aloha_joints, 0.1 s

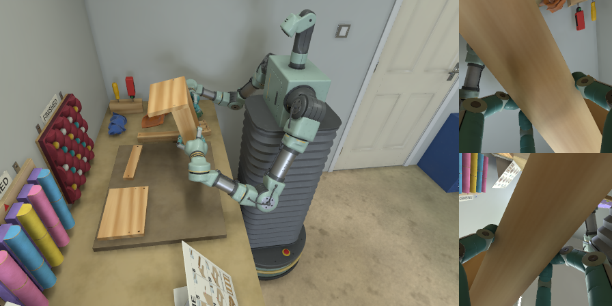R joints 20 31 0 95 -93 103 6, 452 -169 233, 4 100 -1, -97 4 24, 53, tips 0 -57 146, 8 21 140, -9 21 140. L joints 21 20 -8 104 -99 90 17, 452 52 237, 3 -100 0, 97 3 -23, 55, tips 0 56 146, 11 -22 141, -11 -22 141. Torso joints 428. Base. Camera 490 1002 900, -16 -76 -63, -99 16 6
[0.365, 0.354, -0.147, 1.808, -1.733, 1.577, 0.304, 0.39, 0.000, 0.056, 0.146, 0.011, -0.022, 0.141, -0.011, -0.022, 0.141, 0.344, 0.539, -0.006, 1.664, -1.616, 1.796, 0.101, 0.37, 0.000, -0.057, 0.146, 0.008, 0.021, 0.140, -0.009, 0.021, 0.140, 0.428, 0.000, 0.000, 0.000]

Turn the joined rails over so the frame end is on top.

[0.323, 0.352, -0.157, 1.764, -1.722, 1.581, 0.005, 0.28, 0.000, 0.014, 0.135, 0.001, -0.001, 0.132, -0.002, 0.000, 0.131, 0.304, 0.534, -0.023, 1.617, -1.610, 1.791, -0.203, 0.26, 0.000, -0.014, 0.136, 0.017, -0.007, 0.137, -0.010, -0.006, 0.134, 0.427, 0.000, 0.000, 0.000]
